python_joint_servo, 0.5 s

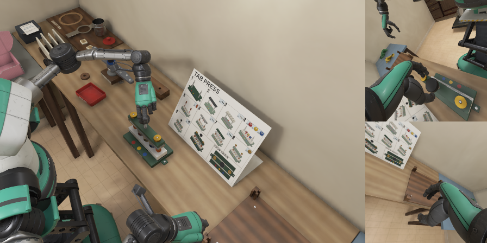R joints 118 94 -84 115 86 -80 22, 440 -411 258, 0 0 -100, 100 -1 0, 50, tips 15 14 124, 24 79 126, 7 79 126, -10 40 66, -21 39 59. L joints 105 40 -84 83 127 -84 -63, 492 92 211, 0 0 -100, 31 95 0, 54, tips 15 -12 125, 24 -81 125, 6 -81 126, -10 -40 66, -22 -39 60. Torso joints 246. Base. Camera 313 -658 1064, 27 58 -77, 91 -42 0
right.servo_j([2.062, 1.645, -1.469, 2.013, 1.503, -1.404, 0.383])
right.gripper.move(0.050)
right.move_thumb(0.015, 0.014, 0.124)
right.move_index(0.024, 0.079, 0.126)
right.move_middle(0.007, 0.079, 0.126)
right.move_ring(-0.010, 0.040, 0.066)
right.move_little(-0.021, 0.039, 0.059)
left.servo_j([1.825, 0.701, -1.468, 1.450, 2.223, -1.468, -1.092])
left.gripper.move(0.054)
left.move_thumb(0.015, -0.012, 0.125)
left.move_index(0.024, -0.081, 0.125)
left.move_middle(0.006, -0.081, 0.126)
left.move_ring(-0.010, -0.040, 0.066)
left.move_little(-0.022, -0.039, 0.060)
torso.move(0.246)
base.move(0.000, 0.000, 0.000)

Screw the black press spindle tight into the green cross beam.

right.servo_j([2.061, 1.644, -1.470, 2.017, 1.500, -1.403, 0.387])
left.servo_j([1.884, 0.748, -1.419, 1.437, 2.262, -1.575, -1.078])
left.gripper.move(0.072)
left.move_thumb(0.015, -0.002, 0.125)
left.move_index(0.024, -0.092, 0.125)
left.move_middle(0.006, -0.092, 0.126)
torso.move(0.247)
